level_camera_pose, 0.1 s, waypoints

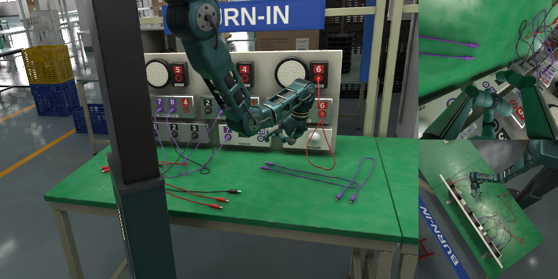R 205 555 1287, -53 69 49, -54 -72 43, 37, tips 0 30 106, 22 13 153, -22 13 152. Base. Camera 676, -3 39 92, 100 7 0
R551639572447569549446428543037t500500500i500500500m500500500 B500500500

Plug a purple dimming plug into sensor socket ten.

R551640579441571540442429540037i500500499
